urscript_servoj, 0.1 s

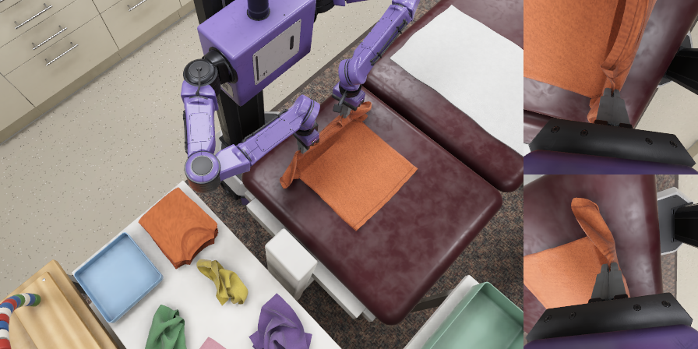R joints 89 45 87 132 -64 -106 37, 356 -95 859, 7 0 -100, -99 11 -7, 4. L joints 113 42 64 132 68 84 -22, 359 105 859, 7 0 -100, -99 -11 -7, 3. Torso joints 674. Base. Camera 730 -573 2024, -31 24 -92, 68 73 -4
servoj([1.5475, 0.7795, 1.5184, 2.3020, -1.1135, -1.8446, 0.6452]) # right
rq_move(244) # right
servoj([1.9773, 0.7359, 1.1205, 2.3089, 1.1905, 1.4703, -0.3754]) # left
rq_move(247) # left
set_torso([0.674])
set_base([0.000, 0.000, 0.0000])

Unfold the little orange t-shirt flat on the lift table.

servoj([1.5088, 0.7830, 1.4984, 2.3482, -1.1272, -1.8381, 0.5545]) # right
rq_move(240) # right
servoj([1.9562, 0.7285, 1.0964, 2.3548, 1.1916, 1.4483, -0.4443]) # left
rq_move(240) # left
